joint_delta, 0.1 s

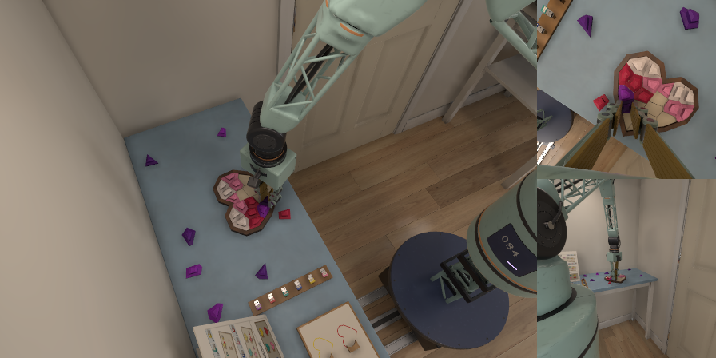R joints 35 52 105 0 23 -63, 651 -442 41, 0 0 -100, 46 -89 0, 23. Torso joints 202. Base. Camera 860 -7 986, -22 -45 -87, -90 43 1

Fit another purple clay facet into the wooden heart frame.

R500498500500501500510 B500500500
